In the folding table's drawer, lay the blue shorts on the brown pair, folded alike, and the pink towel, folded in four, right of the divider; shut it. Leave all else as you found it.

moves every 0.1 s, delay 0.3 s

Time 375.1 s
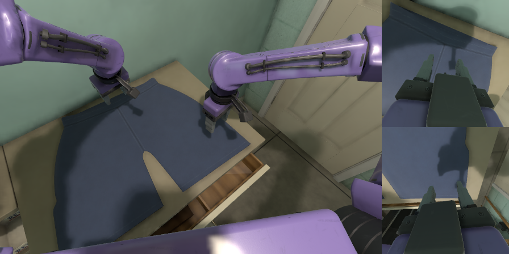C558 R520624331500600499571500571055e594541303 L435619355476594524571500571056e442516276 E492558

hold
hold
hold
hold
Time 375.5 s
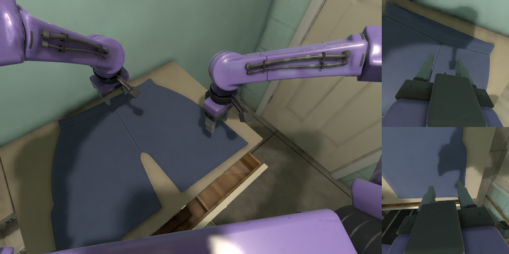C558 R520624331500600499571500571055e594541303 L435619355476594524570500571056e442516276 E492558

hold
hold
hold
hold
hold
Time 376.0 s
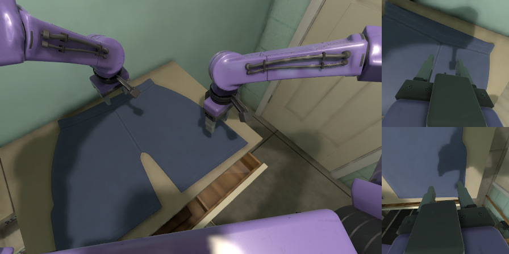C558 R520624331500600499571500571055e594541303 L435619355476594524570500571056e442516276 E492558

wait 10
R505503499500501500500 L505503509500501500500
R510506498 L511506518500502500500
R514508498500502500500 L515509525500503500500
R515508499500502500500 L517510527500504500500
R516508498500502500500 L516509527500504500500
R515508497500502500500 L516509526500504500497
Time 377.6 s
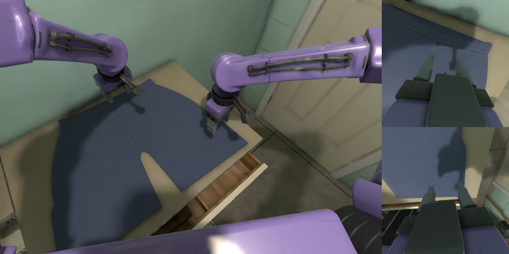C558 R522626330500600500572500570055e596542302 L437621360476594524572500570056e443519280 E492558

R515509498500502500500 L515509526501503500497
R515509498500502500500 L516509526501503500500
R515509498500502500500 L516509527501504500500
R515508498500502500497e512509494 L516509527500504500500
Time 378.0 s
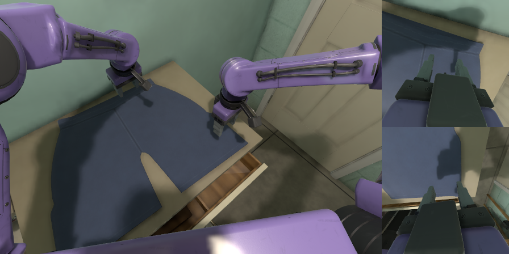C558 R528629330500600500573500568055e600543300 L443624370477594525575500566053e444527286 E492558

R513509498500502500500 L516509527500504500500
R512510498500502500500 L516509527501503500500
R510511498 L516510527501503500500
R509512499 L514510526501503500500
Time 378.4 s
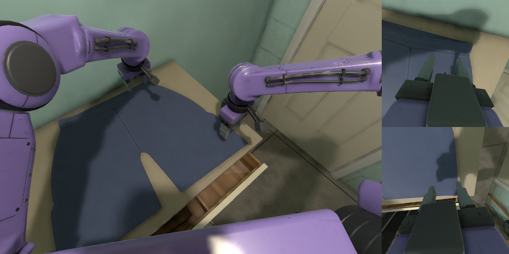C558 R533632329500600500575500566052e604546298 L449628380478594526578501563053e446536292 E492558

R507513499500501500500 L511513523500503500500
R505514500 L508516519
R503515499 L503522515501502500500
R501516500 L499524512
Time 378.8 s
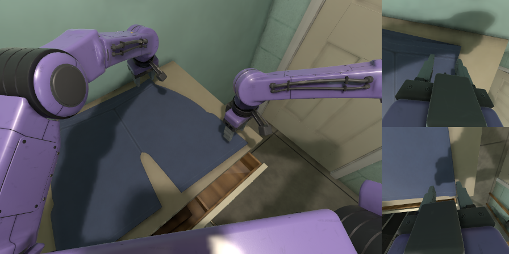C558 R536637329500600500576500565052e607548297 L454632389479594527580501560053e448549297 E492558

R500511499 L497518507
hold
R500501500
hold
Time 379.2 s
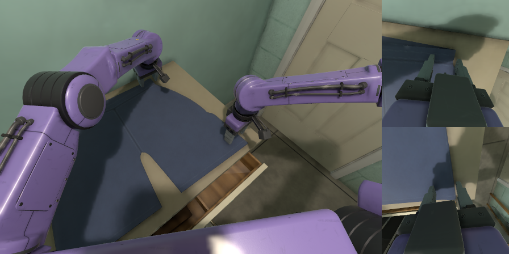C558 R537642328500600500576500565052e606550298 L454639393479594528581500559053e448560299 E492558

hold
R500502500 L500503500
R499505499 L500505500
R499507499 L500507500
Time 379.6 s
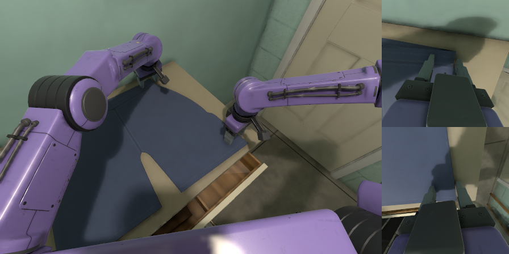C558 R537642329500600500576500565052e606550298 L454639393479594528581500559053e448560300 E492558

R499506499 L501507500
R499504499 L501508499
L501508499
L500505499500500500497
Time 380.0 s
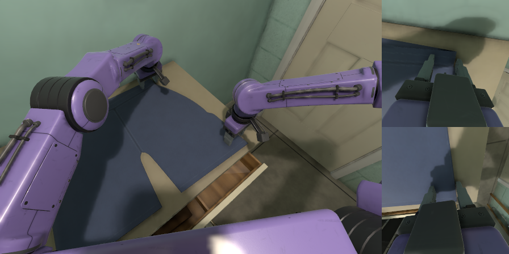C558 R537644328500600500576500565052e606551299 L454641393479594528581500559053e448562300 E492558

L500503500499500499496
R500502500
L500503500500500499503
hold
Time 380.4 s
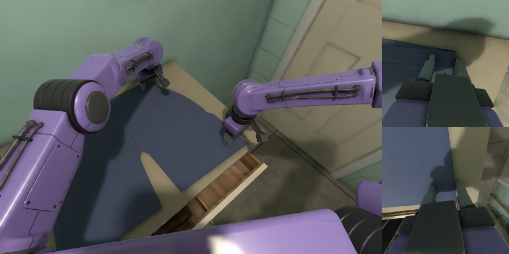C558 R536644328499600500576500565052e605551299 L454642393479594528581500559049e449563300 E492558

L500503500500500500500
hold
hold
hold
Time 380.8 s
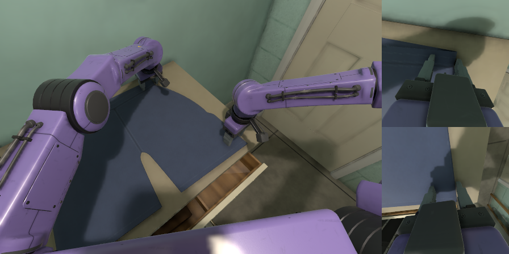C558 R536644328499600500576501565052e605551299 L454642393480594528581500559052e448563300 E492558

R499502499500500499492e500503501 L499503499500500500490
R498502498500500499490 L498502498500500500490
R497502498500500499493 L497502498500500499497
R497502498500500500490 L496502498500500499490
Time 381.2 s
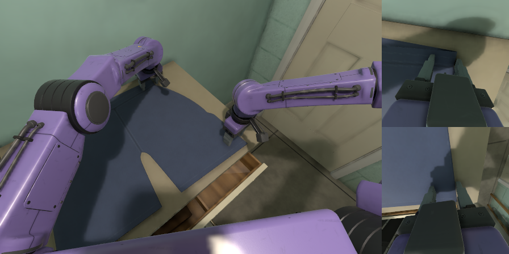C558 R536643328500600500576500565042e606551299 L454642393479594528581500559042e449563300 E492558

R497502497 L496502497
R497502497500500500495 L496502498500500500494
R496502497 L495502497
R496502497500500499494 L495502498499500500494
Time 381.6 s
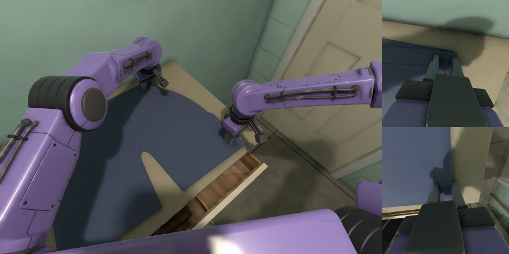C558 R535643328500600500576500565032e605551299 L453642392480594528581500559032e448560300 E492558

R496502496 L495502497
R497502496500500500494 L496502498500500500494
R497502496 L496502498
R497502497500500500494 L496502498500500500495
